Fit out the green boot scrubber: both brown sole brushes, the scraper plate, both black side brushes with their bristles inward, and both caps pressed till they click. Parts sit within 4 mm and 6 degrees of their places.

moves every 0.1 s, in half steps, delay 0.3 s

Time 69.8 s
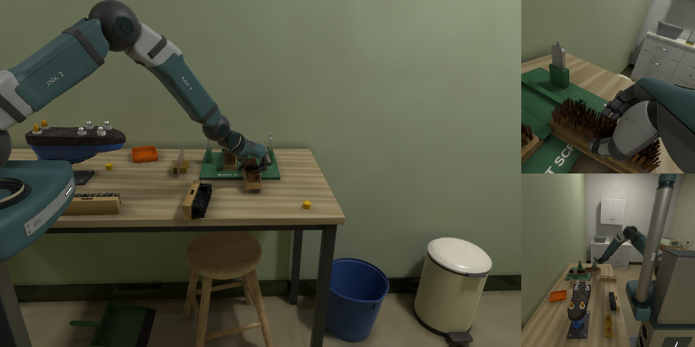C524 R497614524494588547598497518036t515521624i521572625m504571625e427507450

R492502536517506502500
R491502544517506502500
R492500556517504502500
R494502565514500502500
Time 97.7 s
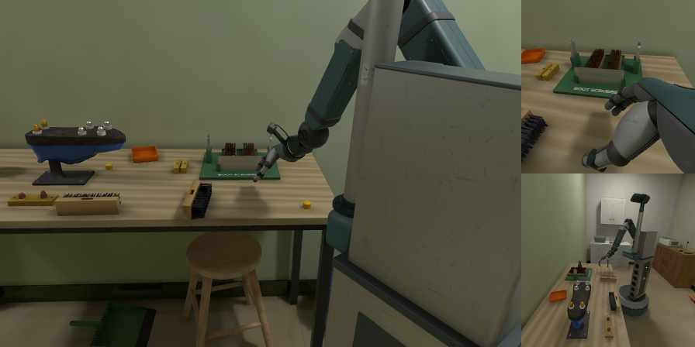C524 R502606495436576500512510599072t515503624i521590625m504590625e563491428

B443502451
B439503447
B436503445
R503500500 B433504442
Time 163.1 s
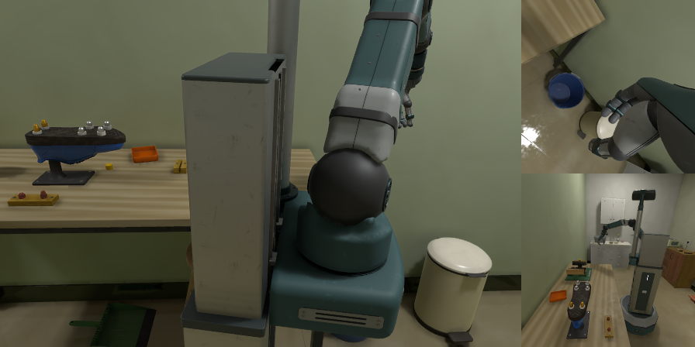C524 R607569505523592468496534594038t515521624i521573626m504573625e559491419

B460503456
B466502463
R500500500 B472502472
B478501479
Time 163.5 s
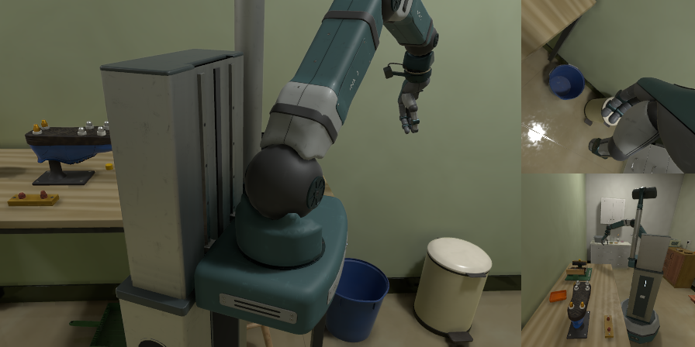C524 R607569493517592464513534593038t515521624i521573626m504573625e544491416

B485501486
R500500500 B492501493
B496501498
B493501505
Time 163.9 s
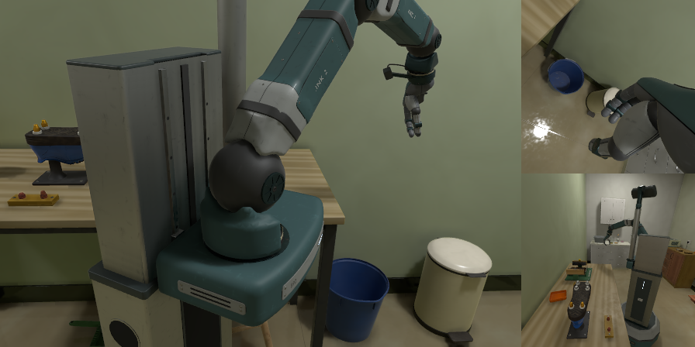C524 R606569486514592463522534591038t515521624i521573626m504573625e536491416

B486501515
B476500529
R495498504 B467499543
R495498504 B459499554
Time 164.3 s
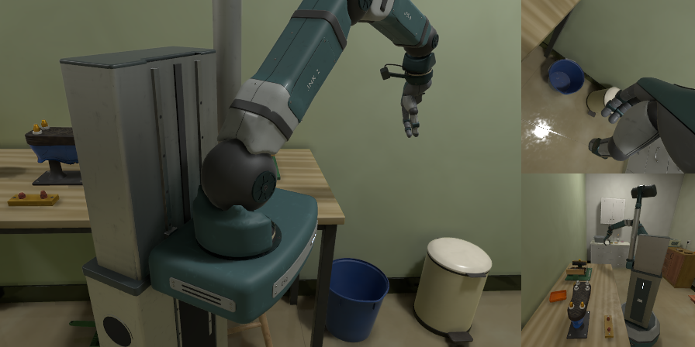C524 R604569486513592462523534591038t515521624i521573626m504573625e534491417

B453498562
B446496572
R497498502 B440495579
B435494581
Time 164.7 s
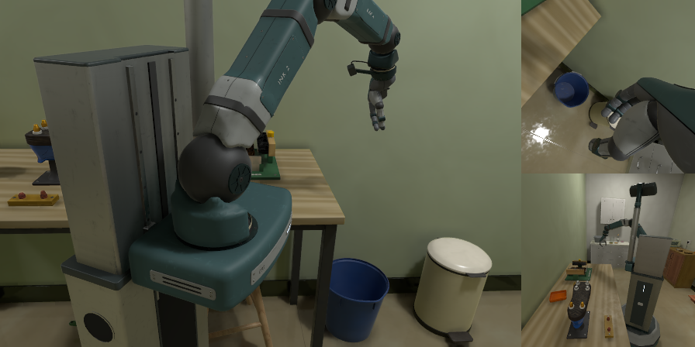C524 R582569502516592464515534593038t515521624i521573626m504573625e518491427

B432494582
B430493584
R499500498 B428493585
B428493583
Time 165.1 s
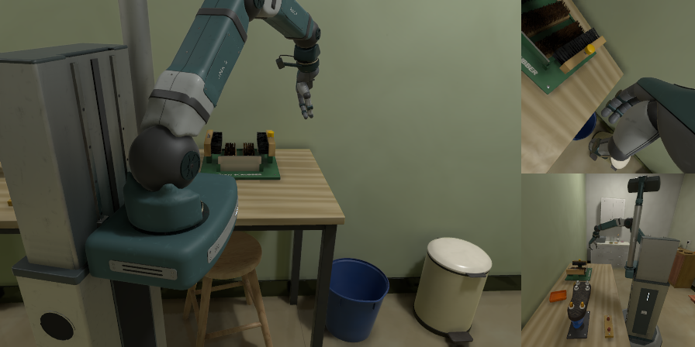C524 R532569530523592468495534594038t515521624i521573626m504573625e485492443

B428493581
R500498497 B431493578
B435494572
B439494565
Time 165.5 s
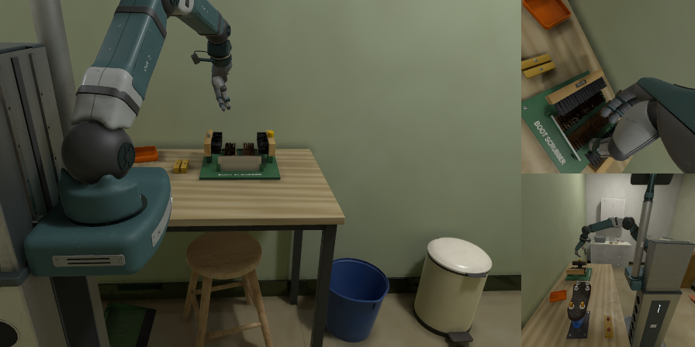C524 R466569548531592475472534590038t515521624i521573626m504573625e442492452

B445495559
R502500499 B451496552
B458497543
B466497535
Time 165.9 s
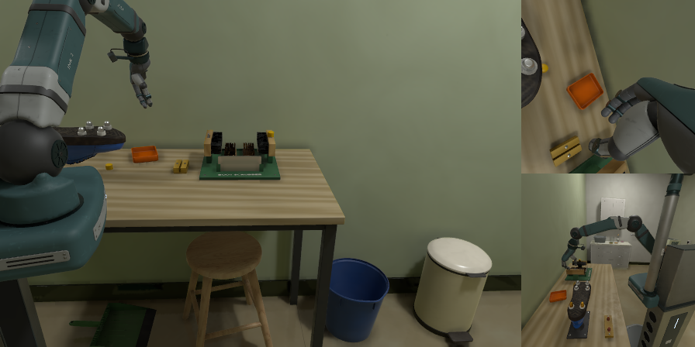C524 R403569550536592482453534581038t515521624i521573626m504573625e401492451

B475498526
R503500500 B484498515
B493498506
B504498508
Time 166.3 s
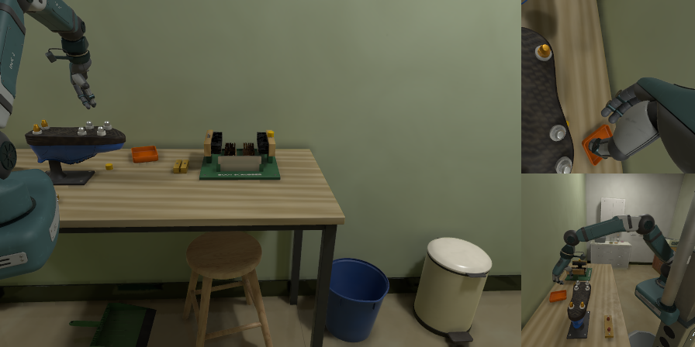C524 R362569543538592488441534573038t515521624i521573626m504573625e375492445

R503500500 B518499521
R501500502 B533500544
B546501565
R497502500 B554503575
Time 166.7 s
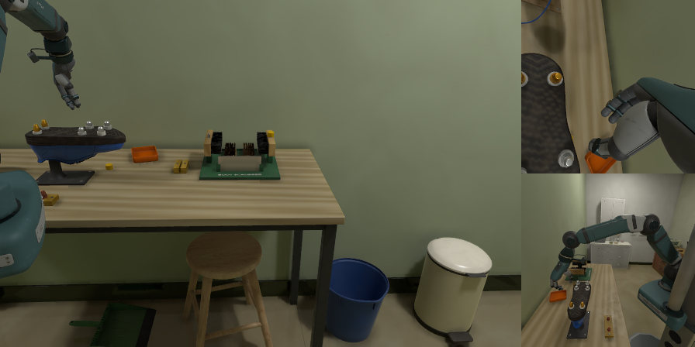C524 R355569541538592489440534572038t515521624i521573626m504573625e370491444

R500500500 B558504580
B558504579
R497500500 B555504572
B546504562
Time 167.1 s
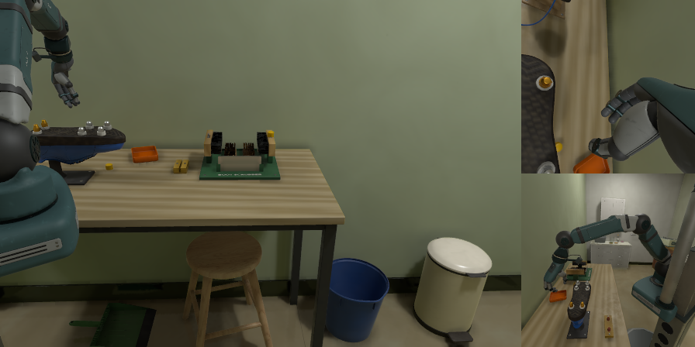C524 R347569548539592495429534562038t515521624i521573626m504573625e378491456

R499500498 B534503547
B518502527
R502498499
R502498499
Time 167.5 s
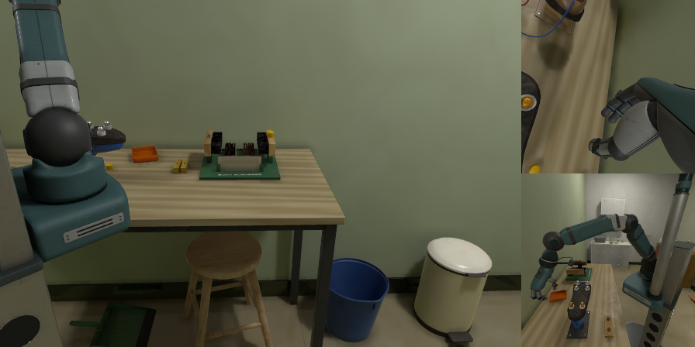C524 R336569553540592501420534549038t515521624i521573626m504573625e382492466

hold
hold
hold
hold
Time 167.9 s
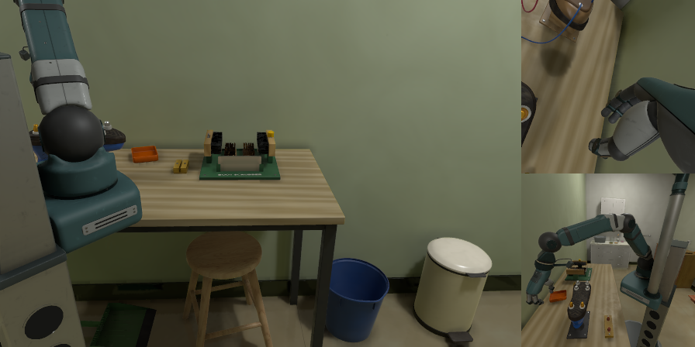C524 R332569553540592503417534545038t515521624i521573626m504573625e382492468

hold
R512506499495494494500 B500500500
R524514499489490488500
R537524500485486484500
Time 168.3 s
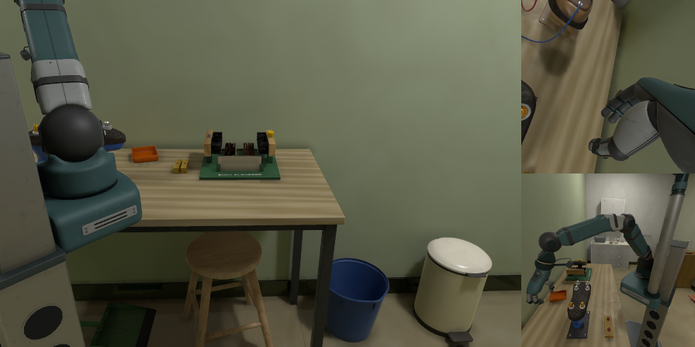C524 R332569554540592503417534545038t515521624i521573626m504573625e382491468

R546528498481482482500
R549528498478480481500
R549530498477480482500
R550530500476480485500
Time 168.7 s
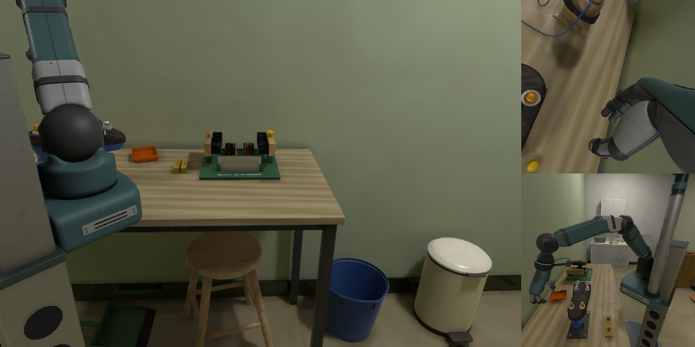C524 R338573553547588499418545535038t515521624i521573626m504573625e382495472

R552530499475480486500
R552534496473480488500
R550540497474480489500
R545546493477482492500
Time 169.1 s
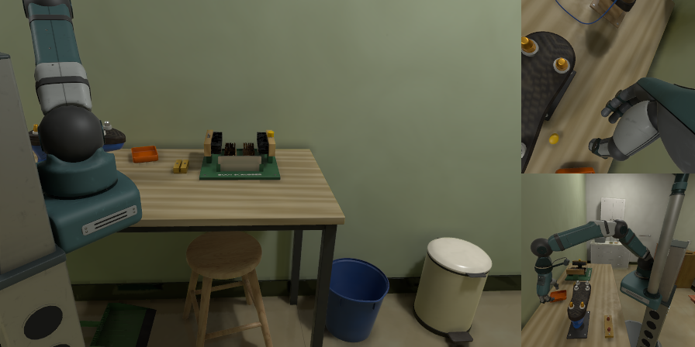C524 R349579553558581493420559514038t515521624i521573626m504573625e382502479

R541554492478484494500
R534558489482488496500
R529560488485490496500
R526562488489492498500
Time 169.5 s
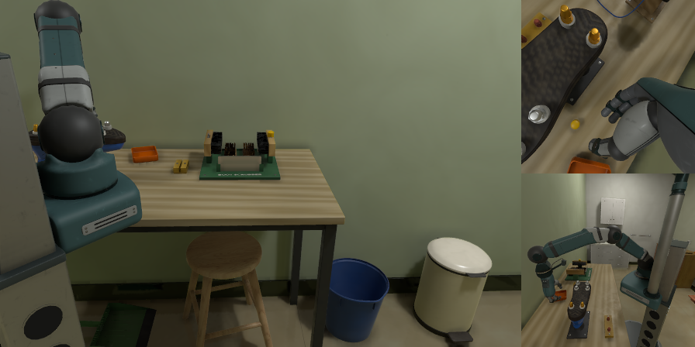C524 R359586552565575488424564494038t515521624i521573626m504573625e382508484

R523562488489492498500
R522554489490494500500
R517542492493494500500
R511524494
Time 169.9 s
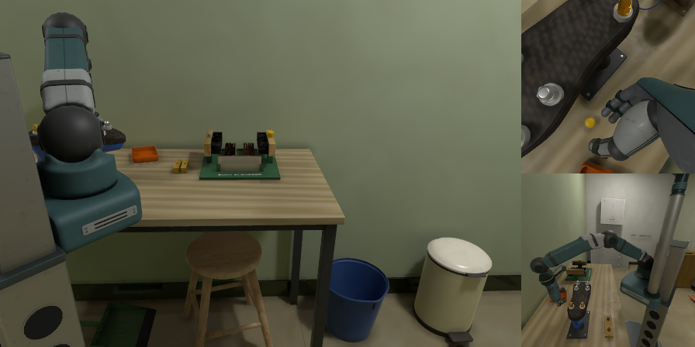C524 R366599549568572485426565480038t515521624i521573626m504573625e383514489

hold
R500500500500500500500
hold
hold
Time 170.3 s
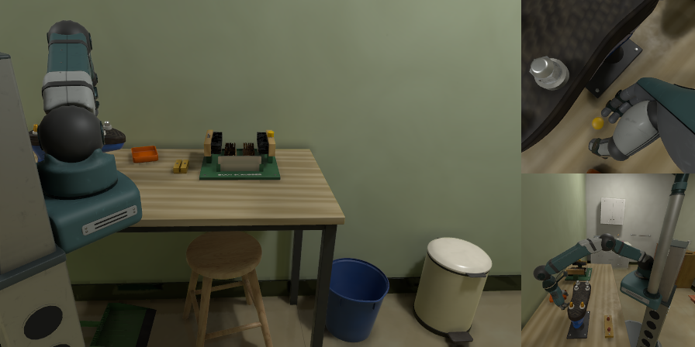C524 R369608548568571484428564474038t515521624i521573626m504573625e384518491

R499520496500502500500
R500540493499504498500
R501544494
R503538498500502500500
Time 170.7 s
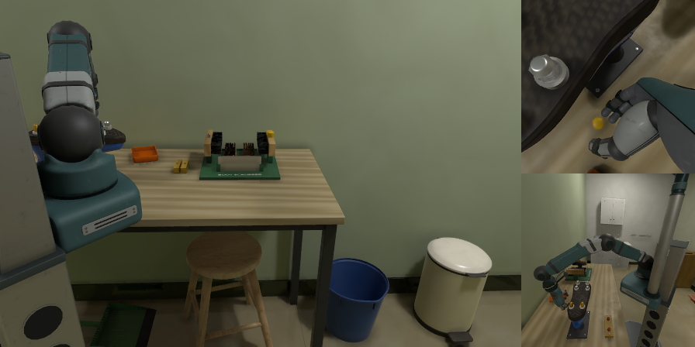C524 R369608548569571484428564473038t515521624i521573626m504573625e384518491

R513526498
R526516501501504502500
R537508502503510500500
R544502502502514499500
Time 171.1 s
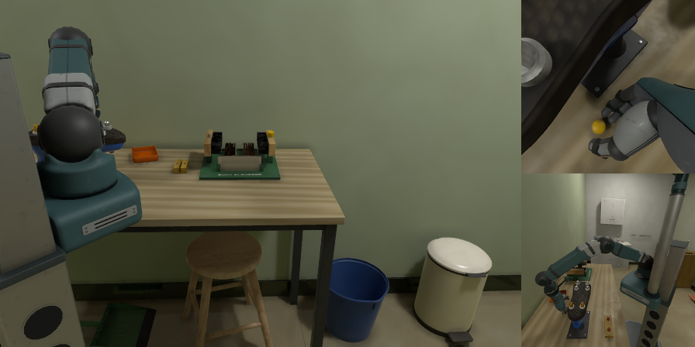C524 R369616547569570482428564475038t515521624i521573626m504573625e383522493

R546500501502516499500
R542500499502516499500
R539498498503516498500
R534498499503516498500
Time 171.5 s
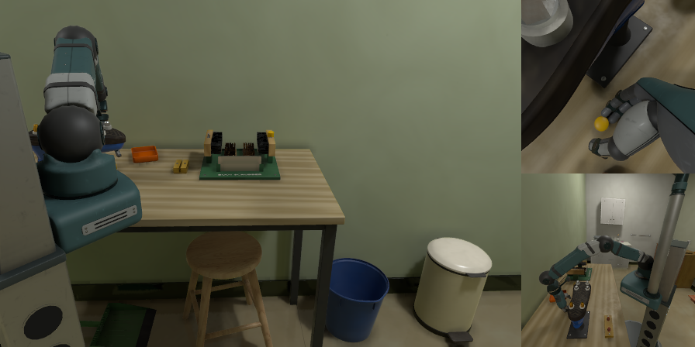C524 R376619547568570479426565480038t515521624i521573626m504573625e387521494

R532500496503516498500
R529500496503516498500
R528498494506516498500
R527498492506516498500
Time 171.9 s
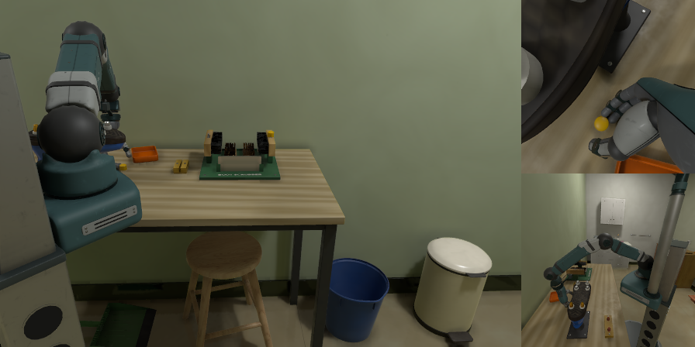C524 R385619546566570472425566490038t515521624i521573626m504573625e392518494

R524500492506516498500
R522500493506516498500
R522500493506516498500
R522500493507516500500
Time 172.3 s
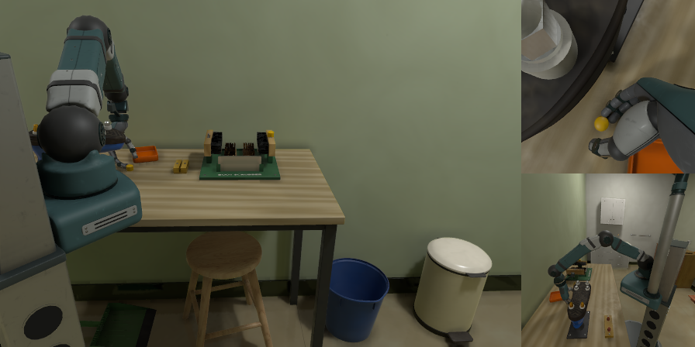C524 R392618545562570466426567503038t515521624i521573626m504573625e397513492

R521500492507514500500
R520500490506514498500
R518500491506516498500
R518500491506516498500
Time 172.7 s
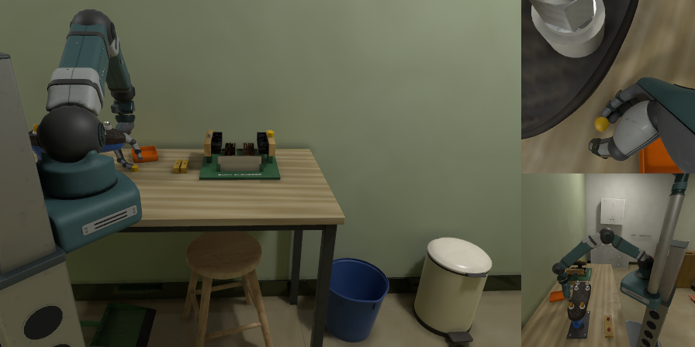C524 R396619543559571463427567514038t515521624i521573626m504573625e399511491

R517500490506516498500
R517500490506516498500
R518500491506516498500
R517500490506514498500
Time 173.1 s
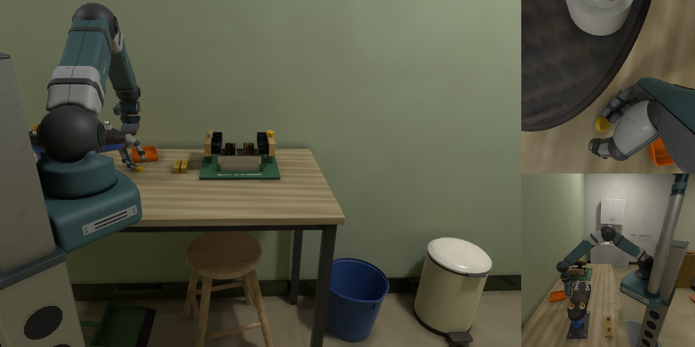C524 R400619541556573459430567525038t515521624i521573626m504573625e402507489

R516500488506514498500
R516498488506516498500
R516500488506516498500
R516500488504516499500
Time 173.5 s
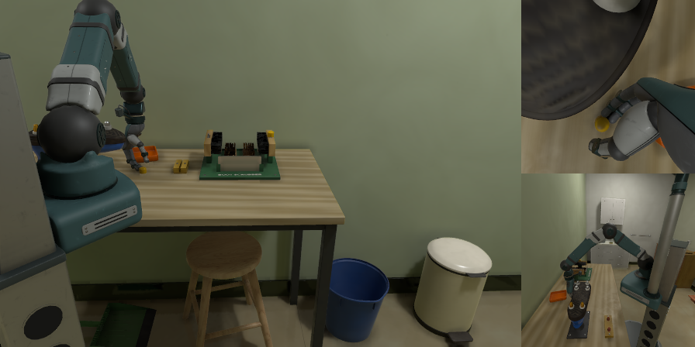C524 R403619539551574456434567535038t515521624i521573626m504573625e404504487

R515500486506516498500
R515500486507516500500
R515500486507516500500
R515500486504516499500
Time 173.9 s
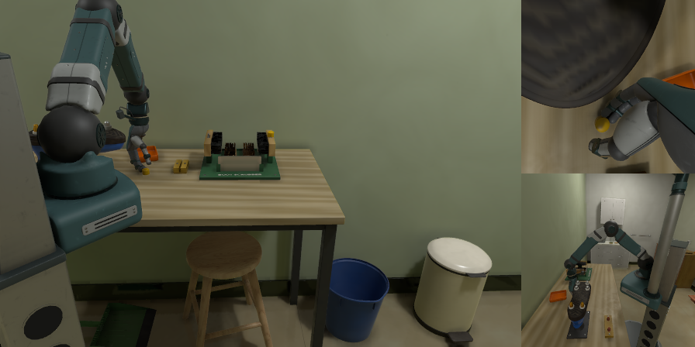C524 R406619536546575454440565546038t515521624i521573626m504573625e407501485

R514500485504516499500
R512500483506514501500
R514500482507514500500
R514500482506516501500
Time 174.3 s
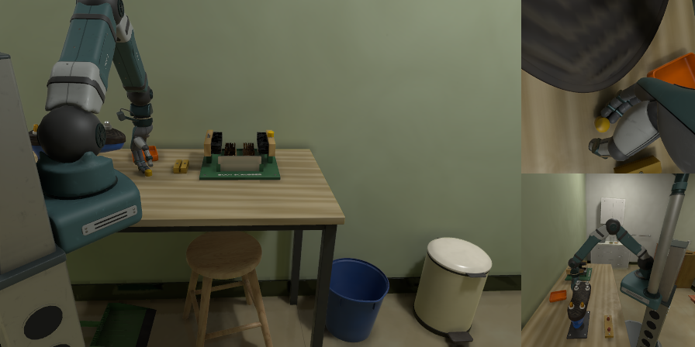C524 R409619533541577452446563556038t515521624i521573626m504573625e409498483

R514500485506516501500
R510498487506514501500
R506488491507512500500
R504476495510512500500
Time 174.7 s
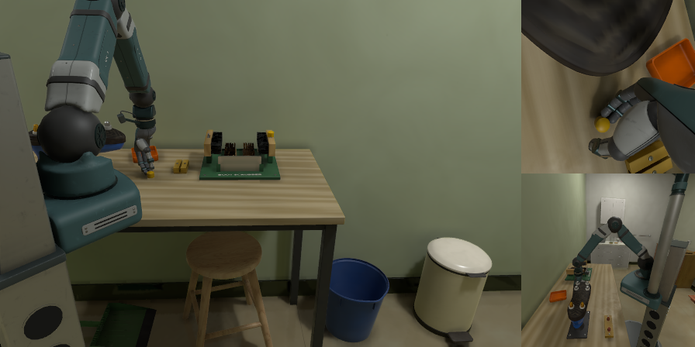C524 R412619530536580451453561564038t515521624i521573626m504573625e411495480

R503474498513514500500
R502476499513514500500
R500484500516516501500
R502490499520518503500
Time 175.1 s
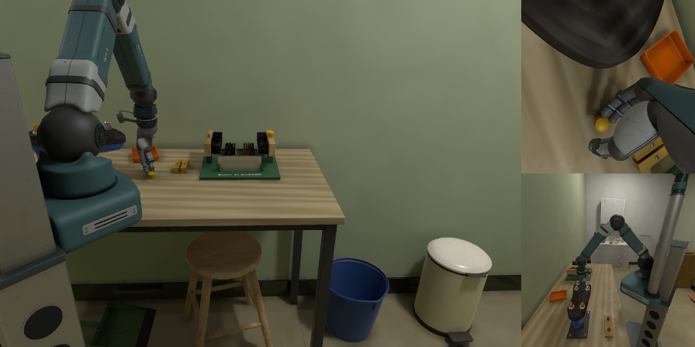C524 R413617528531582452459557572038t515521624i521573626m504573625e412491476

R503494498522520503500
R503494498522522503500
R502494499521522504500
R502494499522520506500
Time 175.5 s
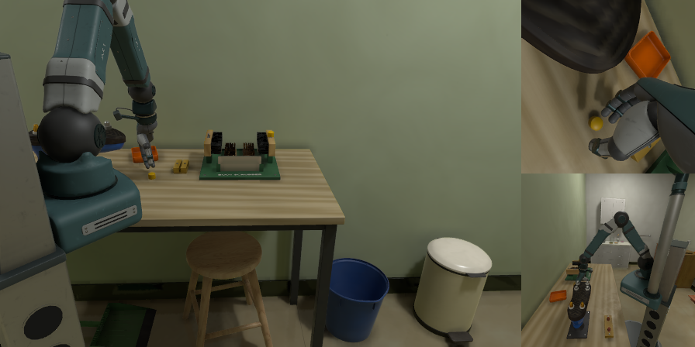C524 R413613528523589461470545584038t515521624i521573626m504573625e412485468

R503496498524520505500
R503496498523520508500
R503496498523520508500
R503496498522520509500
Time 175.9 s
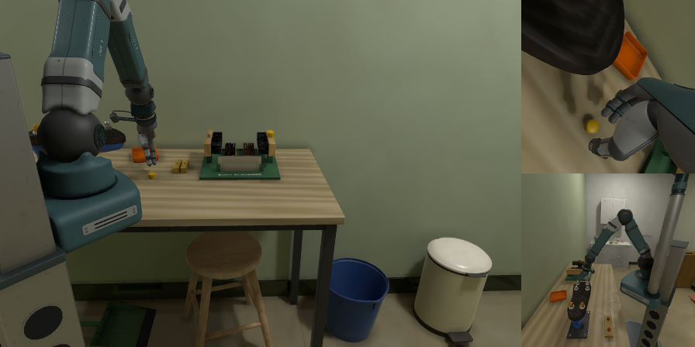C524 R413613528516594471481532593038t515521624i521573626m504573625e413483465

R503496498522520509500
R502496499522518509500
R500496497519514508500
R502498499515510506500
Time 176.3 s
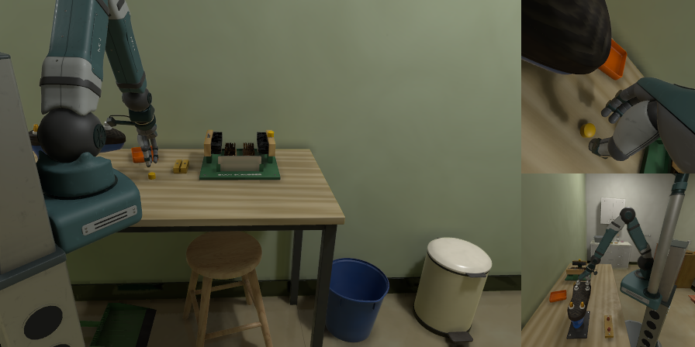C524 R414612528507599486494515599038t515521624i521573626m504573625e413481461

R502498499508506504500
hold
hold
hold
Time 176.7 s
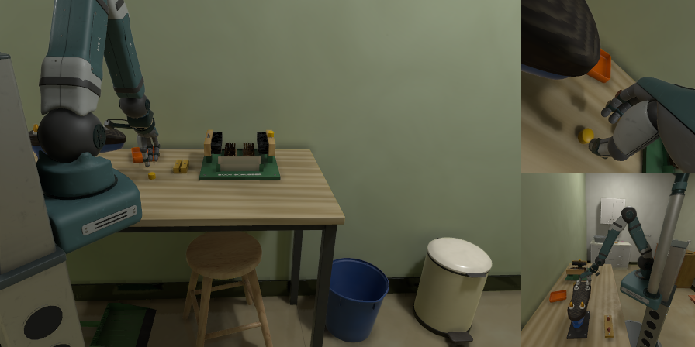C524 R414611529501600499505501600038t515521624i521573626m504573625e414480460

R500520500
R499540498
R499544498499498498500
R500538500
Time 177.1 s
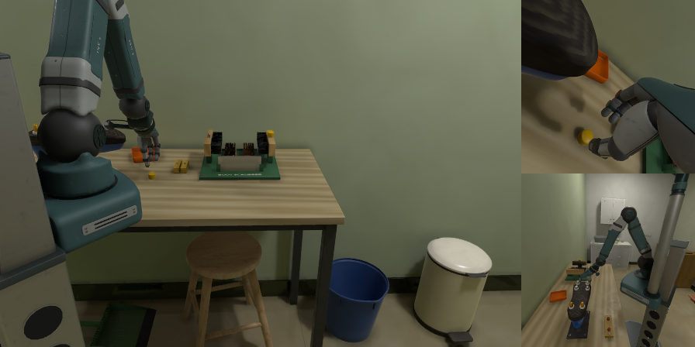C524 R414612528500600500506500600038t515521624i521573626m504573625e414481461

R500532500500500500500
R500528500
R500516500
hold
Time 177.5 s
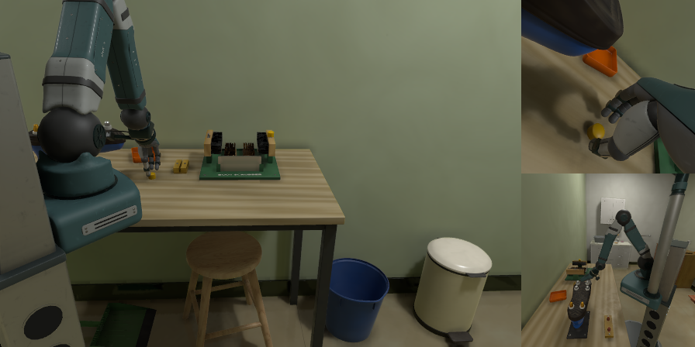C524 R413620528500600499505500600038t515521624i521573626m504573625e414484467

hold
Rt500505500i500494500m500495500
hold
Rt500505500i500494500m500495500
Rt500504500i500494500m500495500
